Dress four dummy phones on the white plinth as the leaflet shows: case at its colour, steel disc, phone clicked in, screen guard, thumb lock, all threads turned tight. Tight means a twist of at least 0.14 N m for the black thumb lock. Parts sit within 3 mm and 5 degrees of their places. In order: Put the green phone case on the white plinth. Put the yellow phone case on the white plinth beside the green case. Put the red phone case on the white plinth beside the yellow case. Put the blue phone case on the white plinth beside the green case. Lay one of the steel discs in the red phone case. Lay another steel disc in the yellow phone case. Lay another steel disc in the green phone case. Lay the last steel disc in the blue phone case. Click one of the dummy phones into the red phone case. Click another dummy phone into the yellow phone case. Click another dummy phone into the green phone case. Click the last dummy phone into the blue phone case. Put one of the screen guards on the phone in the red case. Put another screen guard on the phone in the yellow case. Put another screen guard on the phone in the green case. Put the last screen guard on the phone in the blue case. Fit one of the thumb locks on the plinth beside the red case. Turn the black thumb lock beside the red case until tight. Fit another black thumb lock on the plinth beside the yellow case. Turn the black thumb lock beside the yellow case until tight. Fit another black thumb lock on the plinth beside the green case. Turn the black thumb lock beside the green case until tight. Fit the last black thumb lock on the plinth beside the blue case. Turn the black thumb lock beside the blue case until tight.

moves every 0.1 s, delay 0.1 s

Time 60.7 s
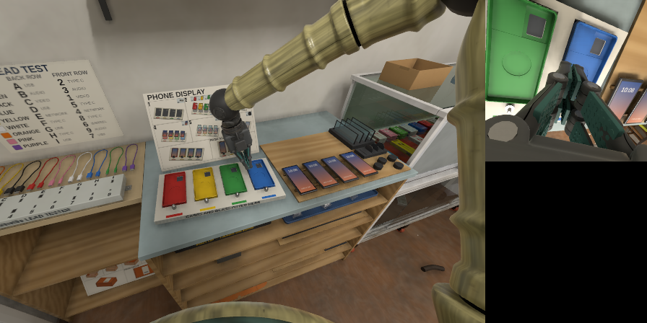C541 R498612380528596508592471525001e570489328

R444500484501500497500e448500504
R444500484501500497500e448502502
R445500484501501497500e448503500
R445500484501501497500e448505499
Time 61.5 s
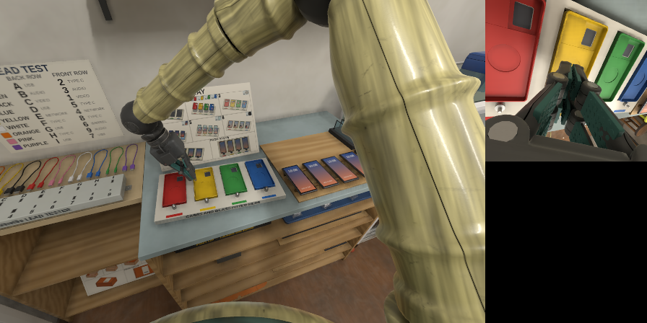C541 R451613366538592510589461522001e524493327

R468510491
R480510494500500499500
R491506497
R498502499
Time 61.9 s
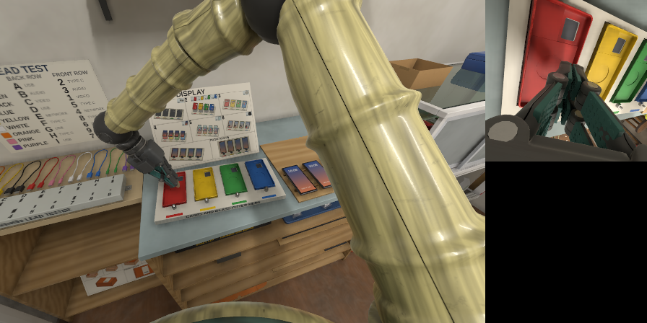C541 R441617363540591510589459522001e514497327

hold
hold
hold
hold
hold
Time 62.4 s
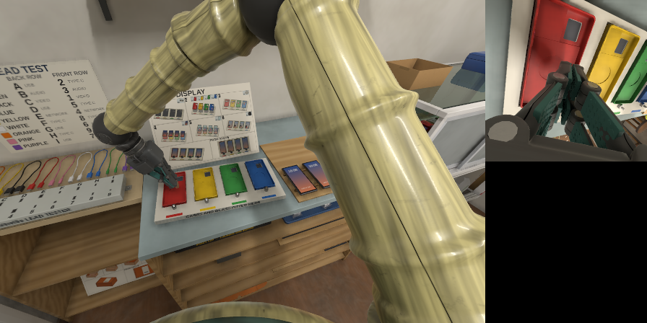C541 R441617363540591510589459522001e514497327

hold
hold
R501500500
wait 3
R500505500
R501509500499500501500
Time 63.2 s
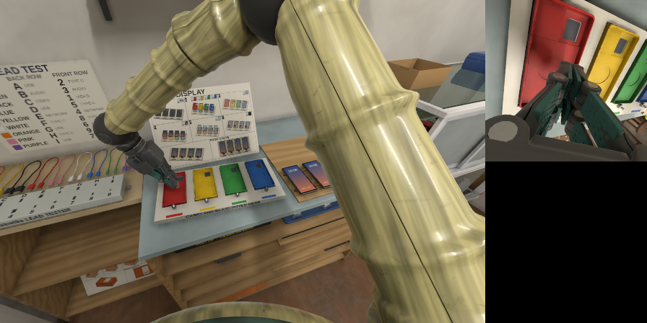C541 R441617363540591510589459522001e514497327

R501510500
R501508500500500501500
hold
hold
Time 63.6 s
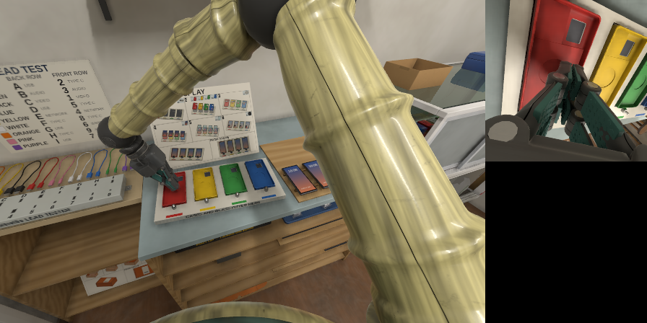C541 R441621363538592509589460522001e514499328

hold
R500500500
R500500500500500500540
R500500500500500500540
R500500500500500500540
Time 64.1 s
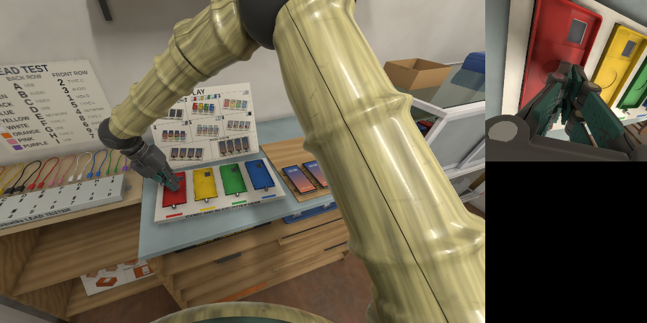C541 R441621363538592509589461522018e514499328

R500500500500500500529
hold
hold
hold
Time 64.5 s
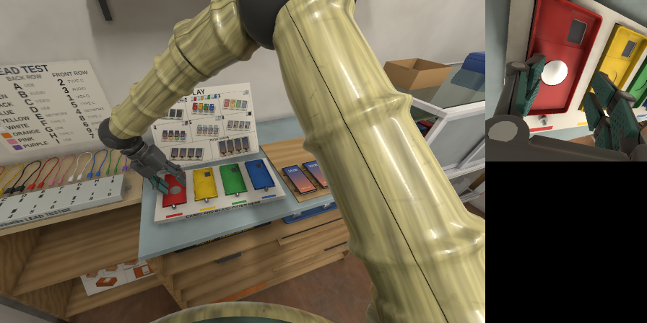C541 R441621363538592509589461522060e514499328

hold
R504490501
R512480503500500501500e518489498
R529478507500500502500e535485501
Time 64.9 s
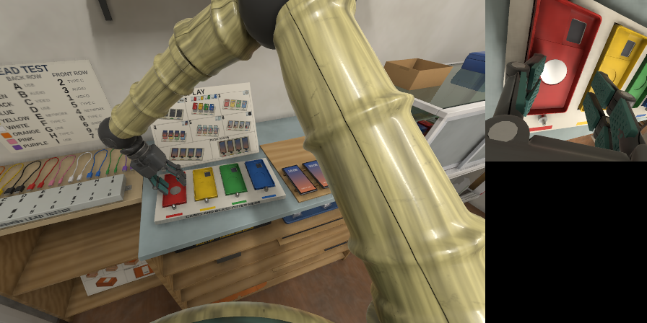C541 R443618363538592509589461522060e517496327

R545483513499500503500e546484503
R553491516499499503500e551487504
R555497516499499503500e552491504
R556500515499500503500e552493503
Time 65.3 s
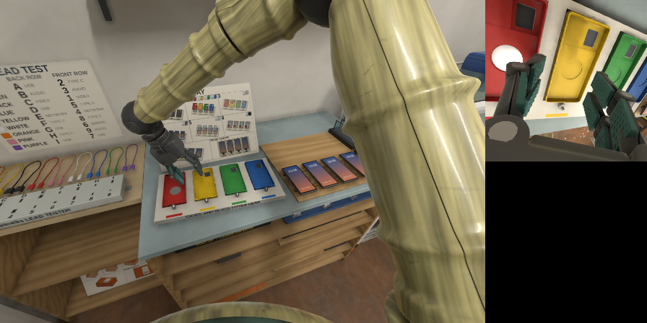C541 R461612369534594509591465523060e539490329

R556500516499500503500e552495501
R557500516499499503500e552497500
R556499516499499503466e553498498
R556499515499500502500e552500497
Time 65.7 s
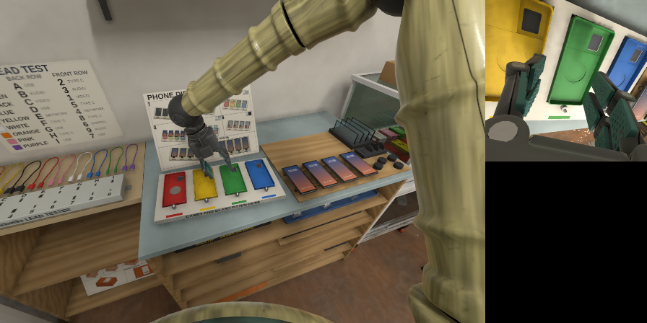C541 R486612376529595508592470525059e562489328

R556500516499500502500e552502495
R555500516499499503500e551504493
R556500516499499503500e552505492
R557500515499500503500e551507491
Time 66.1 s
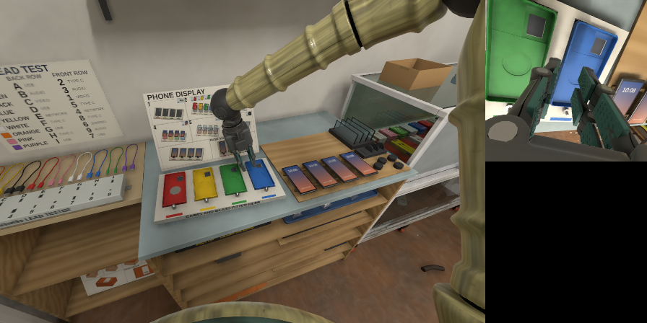C541 R510612383525597506593475526026e585490326

R556500516499500503500e549508489
R555500516500499502500e547510488
R555499516500499502500e546511487
R556499516499499503500e545512486
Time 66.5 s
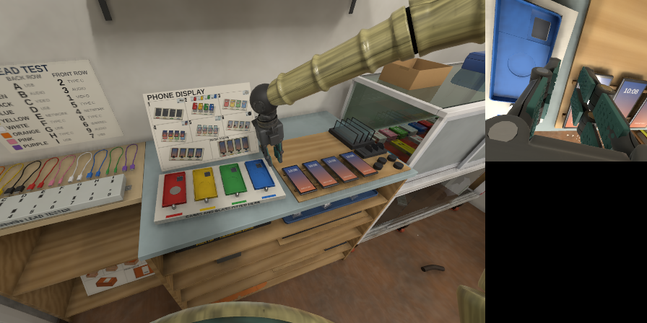C541 R534612390520598506594479527026e606495321

R556500516499499503500e543514485
R555500515499500502500e540515485
R555500515499500502500e538516484
R556499516500500503500e536516484
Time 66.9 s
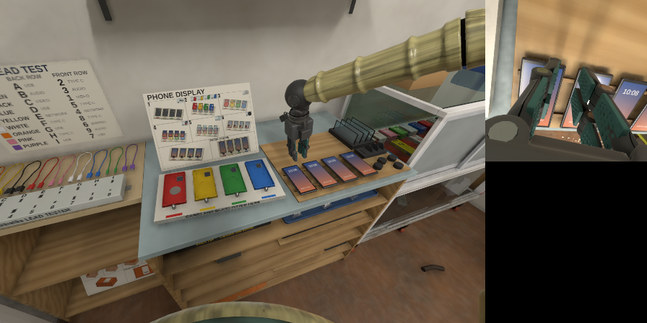C541 R559612397515599504595484528026e625501314

R556500516500499503500e534517485
R556499516499499502500e531518486
R555500516499499502500e528518487
R555500516499499503500e526518487
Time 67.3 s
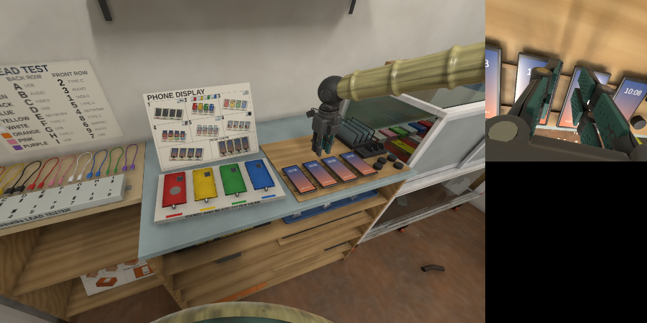C541 R583612404511599503595489529026e639509307

R555500515499500503500e523518489
R555500515499500502500e521518490
R555500516500499502500e518517492
R555500516500499502500e516517494
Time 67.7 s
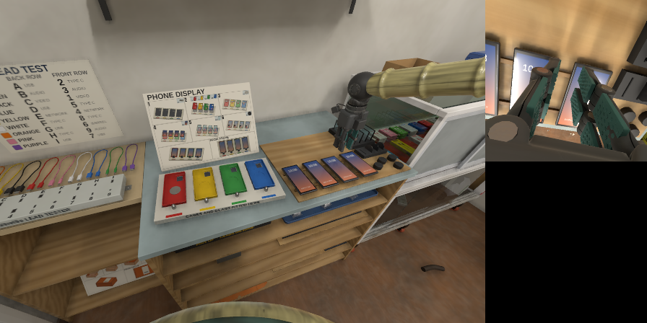C541 R607612411506600501595494530026e648517303

R555499516499500503500e513518497
R552501515499500503500e510517499
R546504513500499502500e507515501
R533505509e505512502
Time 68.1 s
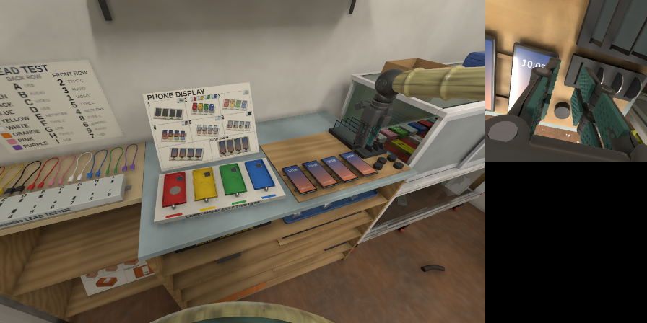C541 R631613417501600500595499531026e653525302

R521505506500500500500
R509503503
hold
hold
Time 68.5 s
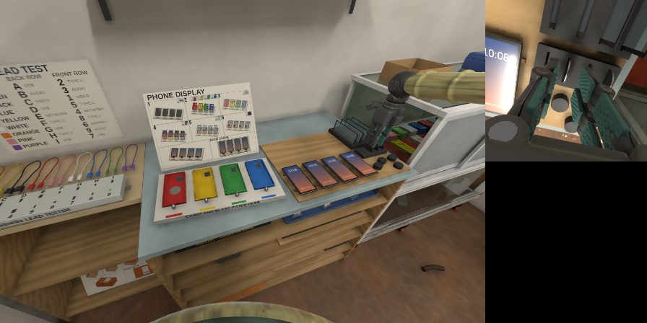C541 R639615420500600500595500532026e653527303

hold
hold
hold
hold
hold
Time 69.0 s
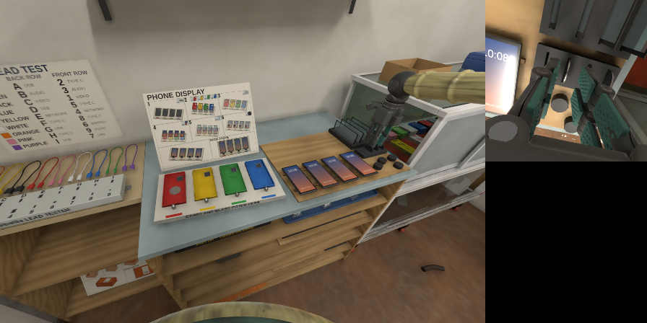C541 R639615420500600500595500532026e653527303

hold
R499499500
R498499500
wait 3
R500506501
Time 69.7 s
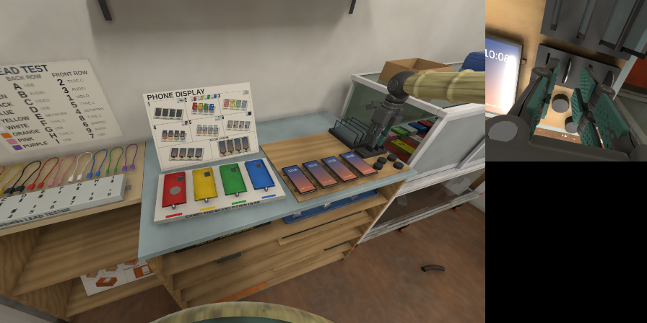C541 R639615420500600500595500531026e653527303

R499512502
R499515501
R499513500
R500508499
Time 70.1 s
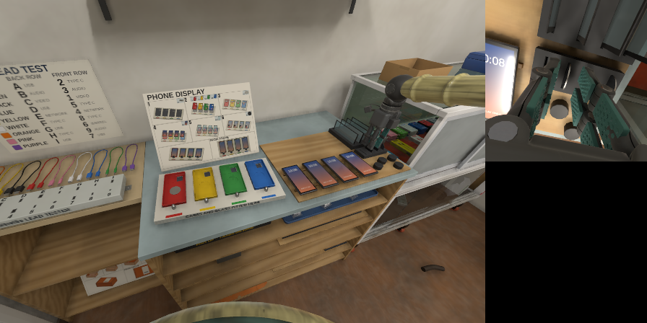C541 R638620420500600500595500532026e653529305

hold
hold
hold
R499499500500500500474
R499499500
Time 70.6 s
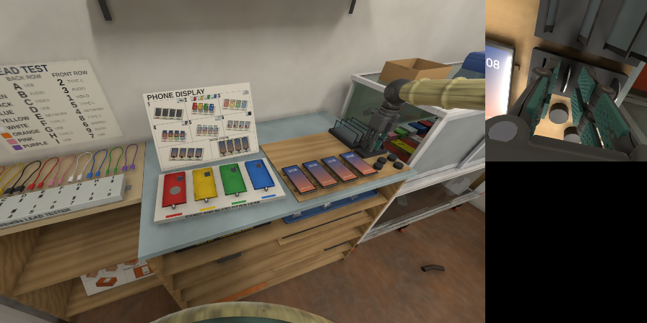C541 R639621420500600500595500532026e653529305

hold
hold
hold
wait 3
R499490500
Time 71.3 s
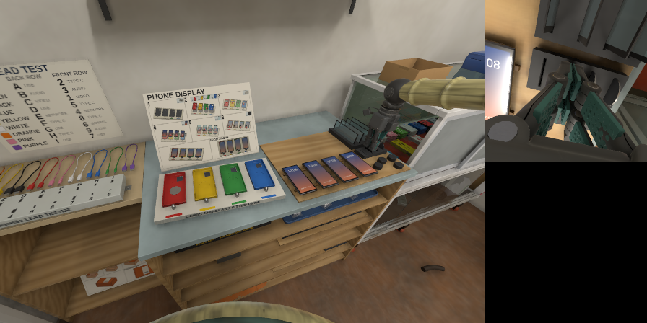C541 R639621420500600500595500532001e653529305

R496481499
R482477494501500499500e499488494
R466481489501500498500e497484493
R455488487501501497500e493482496
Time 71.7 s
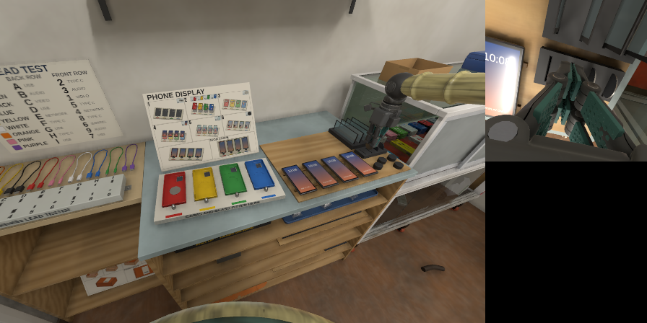C541 R634614419501600501595499531001e652524303

R448494485500501496500e490483500
R445498484500501496500e488483503
R445499484501501497500e485482505
R446500484501501497500e483482506
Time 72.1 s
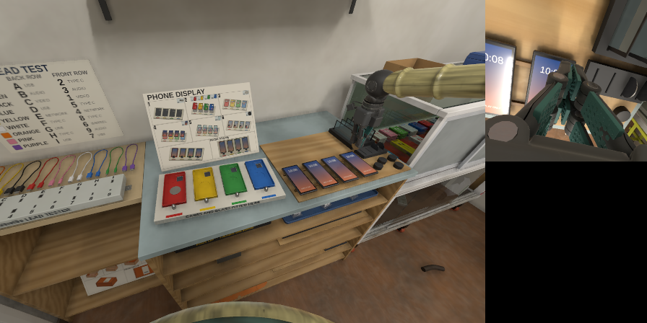C541 R612612412507600502595493530001e647516303

R446499484501500497500e480482508
R445499484501500497500e477481510
R445499484501501497500e475482512
R446499484500501497500e473482513
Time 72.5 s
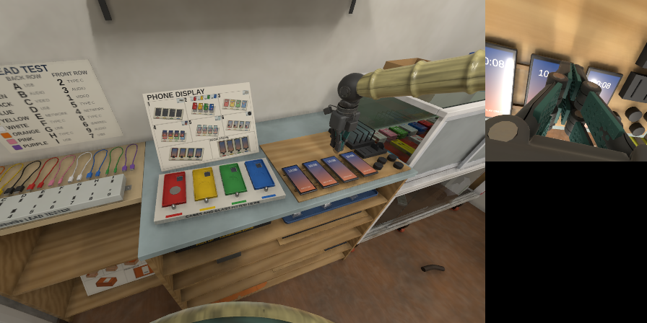C541 R588612405512599504595487529001e637508308

R446499484500501497500e470482514
R446499484501501497500e468482514
R445499484501501497500e465483514
R445499484501500497500e463484515
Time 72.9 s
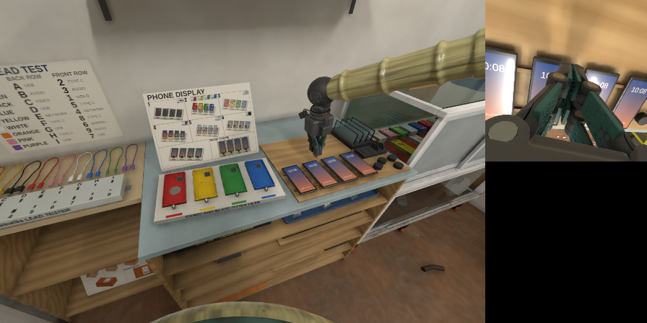C541 R565612398518598505594482527001e623500314

R446500484501500497500e460485515
R446500484501501497500e458485515
R446500484500501497500e456487514
R446499484500501497500e455489513
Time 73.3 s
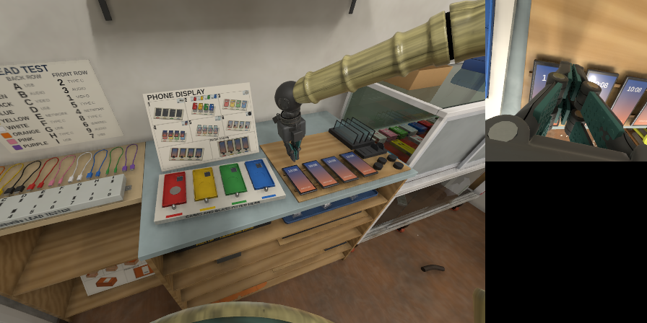C541 R542612391523597507594476526001e604493320

R446500484501501497500e454490512
R446500484501501497500e452491511
R446499484501500497500e451492510
R446499484501500496500e450494509
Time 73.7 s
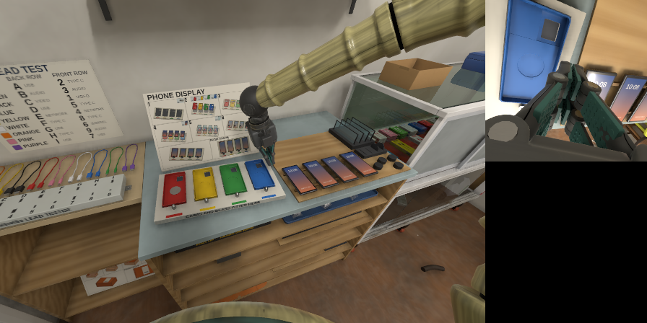C541 R518612384528596507593471525001e583489325

R446499484501501496500e449496507
R445500484501501497500e449498506
R446500484501501497500e449499504
R446500484501501497500e449500503
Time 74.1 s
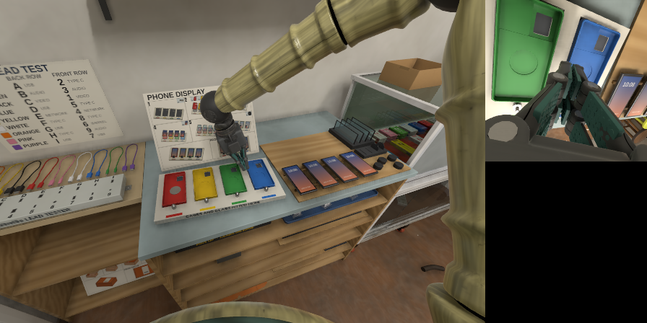C541 R495612377534594509591465523001e561488328

R447501484501500497500e450503502
R451506485500500497500e452506502
R457511487500501498500e456509502
R470512492501501498500e468509502
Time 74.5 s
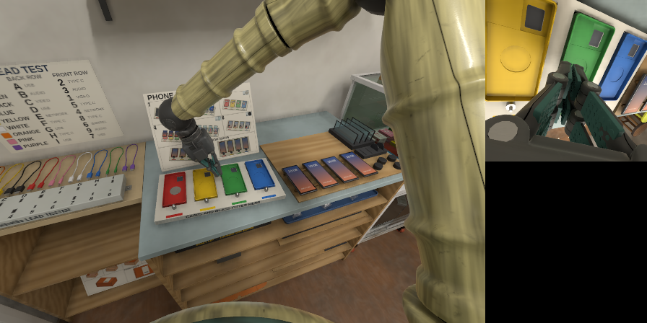C541 R473614371538592509589461522001e539490329

R482511495
R492506497
R498502499
hold
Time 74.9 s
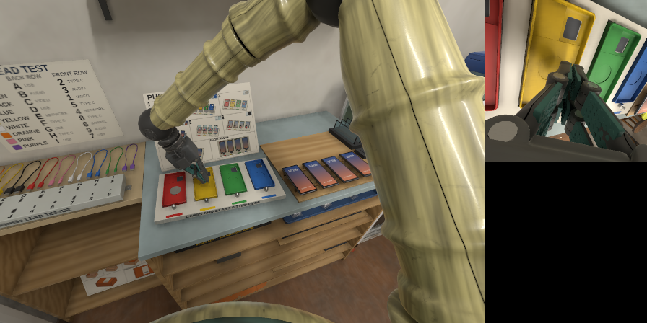C541 R466617369540591510589459521001e534492329

hold
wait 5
R501500500
hold
hold
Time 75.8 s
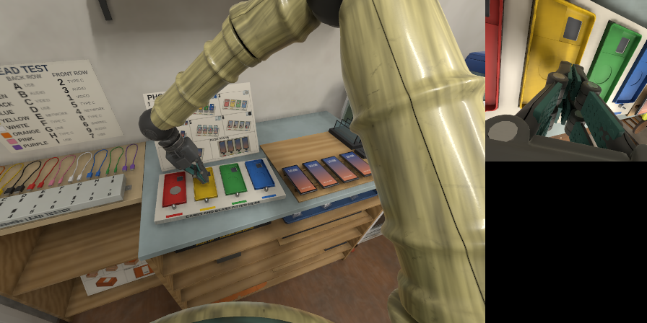C541 R466617369540591510589459521001e534492329

R500500500
hold
R500501500
R500504500
R500507500499499500500
R500508500
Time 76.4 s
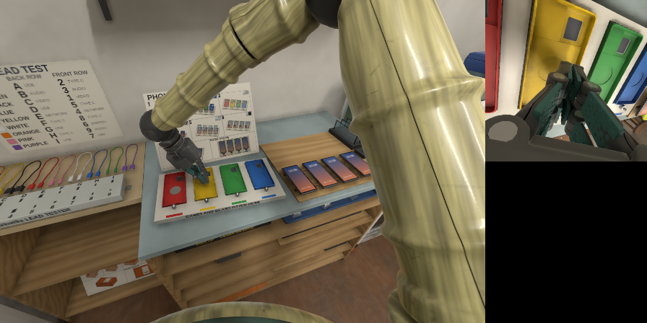C541 R466619369540591509589459522001e534493330

R500506500
R500503500
hold
hold
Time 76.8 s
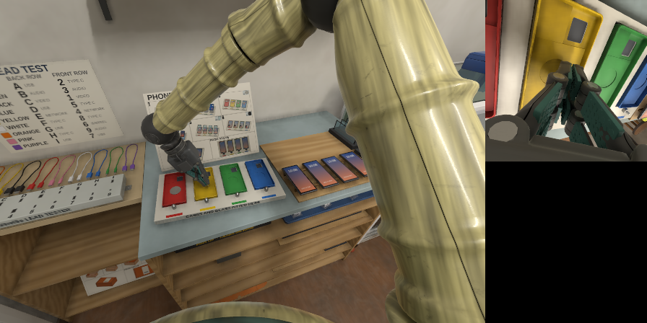C541 R466621369540591509589459522001e533494330

R500500500500500501540
R499500500500500501540
R500500500500500500540
R500500500500500500529
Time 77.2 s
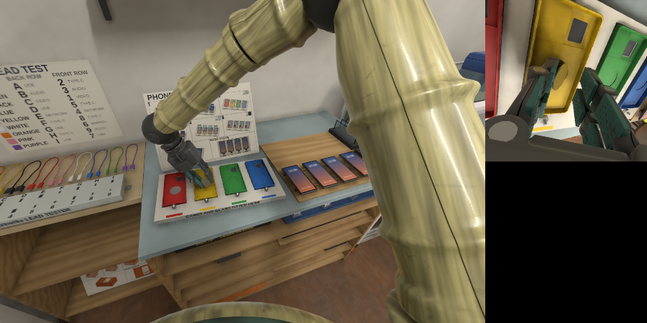C541 R466621369539592509589460522048e533494330

hold
hold
hold
hold
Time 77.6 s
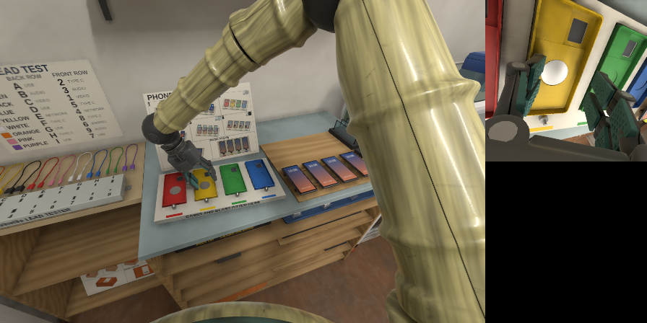C541 R466621369539592509589460522060e534494330

R504489501
R511480503e517490496
R527478507500500502500e533489496
R542483512499500503500e546489497
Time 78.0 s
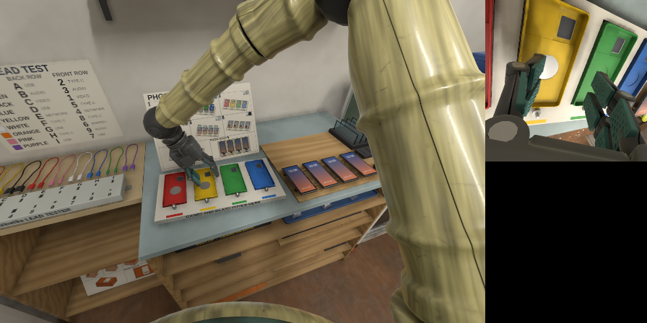C541 R472615371538592509589461522060e541490329

R551490515499500503500e552492498
R554497516499499503500e553496498
R555500516499499503500e553499497
R555500516499500503500e552501496
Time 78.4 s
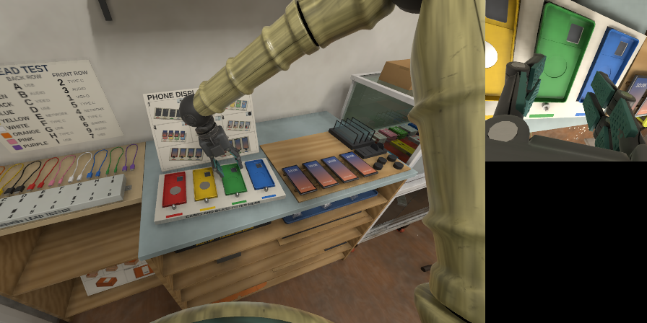C541 R495612377533594508591466524060e564488328

R555500516499500503500e552502495
R555500516499499503466e551504493
R554500516499499503500e550505491
R554500515499499503500e549507490
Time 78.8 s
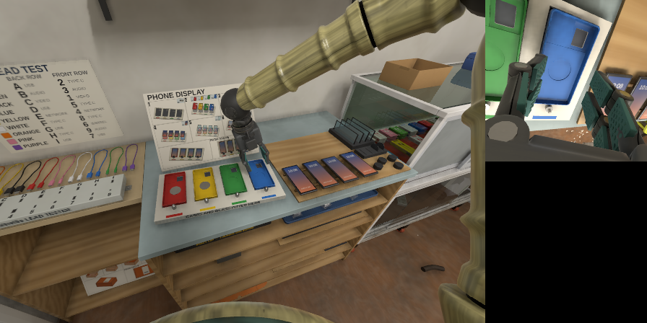C541 R518612385528596507592472525036e586490325

R554499516499500503500e549508489
R554499516499500503500e547510488
R554500516500499503500e546511486
R554500516500499503500e544513485
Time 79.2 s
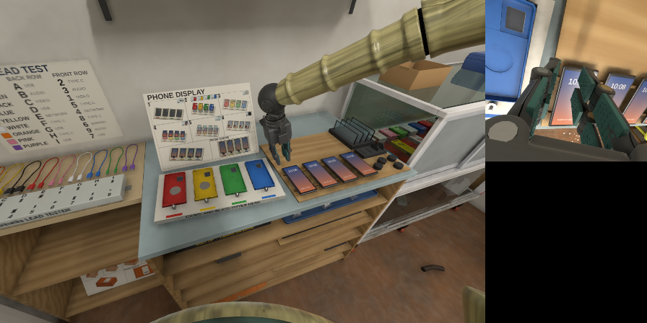C541 R542612392522597506594477527026e608494320

R555499516499499503500e542514485
R555500516499499503500e540515485
R554500515499500503500e538516485
R554500515499500503500e535517485
